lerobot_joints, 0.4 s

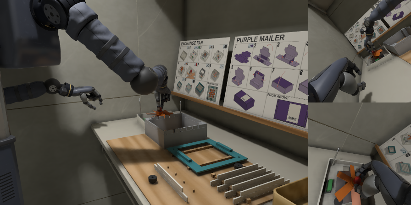R joints 28 36 -35 86 45 -54 4, 590 -227 892, 0 5 -100, 93 37 2, 22, tips 15 29 124, 24 66 125, 6 65 125, -11 42 56, -22 42 51. L joints -25 9 -33 124 -17 -29 10, 370 -5 929, 47 -24 -85, -76 39 -53, 12, tips 15 -28 124, 15 -66 125, 6 -44 74, -10 -40 66, -21 -40 59. Torso joints 821. Base. Camera -427 -875 1189, 81 54 -22, 55 -83 -3
{"right_j1.pos": 27.9, "right_j2.pos": 36.1, "right_j3.pos": -35.1, "right_j4.pos": 86.2, "right_j5.pos": 44.5, "right_j6.pos": -54.0, "right_j7.pos": 4.1, "right_grip.pos": 22, "right_thumb_x.pos": 15.1, "right_thumb_y.pos": 28.9, "right_thumb_z.pos": 123.9, "right_index_x.pos": 24.1, "right_index_y.pos": 66.0, "right_index_z.pos": 124.9, "right_middle_x.pos": 6.4, "right_middle_y.pos": 64.8, "right_middle_z.pos": 125.0, "right_ring_x.pos": -10.5, "right_ring_y.pos": 42.4, "right_ring_z.pos": 55.9, "right_little_x.pos": -22.0, "right_little_y.pos": 42.2, "right_little_z.pos": 50.8, "left_j1.pos": -25.3, "left_j2.pos": 8.5, "left_j3.pos": -32.8, "left_j4.pos": 123.5, "left_j5.pos": -16.7, "left_j6.pos": -29.3, "left_j7.pos": 10.4, "left_grip.pos": 12, "left_thumb_x.pos": 14.9, "left_thumb_y.pos": -28.0, "left_thumb_z.pos": 124.3, "left_index_x.pos": 15.2, "left_index_y.pos": -65.8, "left_index_z.pos": 125.2, "left_middle_x.pos": 5.8, "left_middle_y.pos": -43.9, "left_middle_z.pos": 74.2, "left_ring_x.pos": -10.0, "left_ring_y.pos": -40.1, "left_ring_z.pos": 65.7, "left_little_x.pos": -21.2, "left_little_y.pos": -39.6, "left_little_z.pos": 59.2, "t1.pos": 821.0, "forward.pos": 0.0, "left.pos": 0.0, "turn_left.pos": 0.0}

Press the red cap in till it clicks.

{"right_j1.pos": 28.0, "right_j2.pos": 36.1, "right_j3.pos": -35.1, "right_j4.pos": 86.2, "right_j5.pos": 44.5, "right_j6.pos": -54.0, "right_j7.pos": 4.1, "right_grip.pos": 33, "right_thumb_x.pos": 15.1, "right_thumb_y.pos": 23.8, "right_thumb_z.pos": 123.9, "right_index_x.pos": 24.1, "right_index_y.pos": 69.6, "right_index_z.pos": 125.0, "right_middle_x.pos": 6.4, "right_middle_y.pos": 70.3, "right_middle_z.pos": 125.0, "right_ring_x.pos": -10.5, "right_ring_y.pos": 41.1, "right_ring_z.pos": 62.9, "right_little_x.pos": -21.8, "right_little_y.pos": 40.3, "right_little_z.pos": 55.1, "left_j1.pos": -25.3, "left_j2.pos": 8.5, "left_j3.pos": -32.8, "left_j4.pos": 123.6, "left_j5.pos": -16.7, "left_j6.pos": -29.3, "left_j7.pos": 10.4, "left_grip.pos": 12, "left_thumb_x.pos": 14.8, "left_thumb_y.pos": -28.5, "left_thumb_z.pos": 124.0, "left_index_x.pos": 14.9, "left_index_y.pos": -65.5, "left_index_z.pos": 125.1, "left_middle_x.pos": 5.7, "left_middle_y.pos": -44.0, "left_middle_z.pos": 74.5, "left_ring_x.pos": -10.0, "left_ring_y.pos": -40.2, "left_ring_z.pos": 65.5, "left_little_x.pos": -20.9, "left_little_y.pos": -39.6, "left_little_z.pos": 59.2, "t1.pos": 821.0, "forward.pos": 0.0, "left.pos": 0.0, "turn_left.pos": 0.0}
